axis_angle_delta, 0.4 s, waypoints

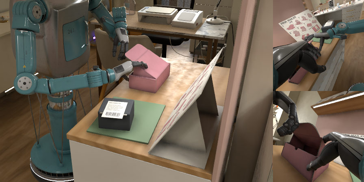R 495 -53 899, 32 78 -54, 67 22 71, 92, tips 16 -6 124, 22 101 126, 4 101 125. L 367 9 941, -18 -29 -94, -83 55 -1, 39, tips 15 -20 124, 21 -75 126, 4 -74 125. Base. Camera 980 -1252 1486, -33 82 -47, 93 38 1

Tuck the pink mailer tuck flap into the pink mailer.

right position: 0.0 0.6 -2.2; rotation: -0.77 0.20 0.61 5.8; gripper: 9.0; thumb: -0.1 0.1 0.0; index: -0.1 0.0 0.0; middle: 0.0 -0.3 0.0
left position: 0.5 0.6 1.5; rotation: 0.77 -0.14 -0.63 14.5; gripper: 4.0; thumb: 0.0 0.0 0.0; middle: 0.0 0.0 0.1
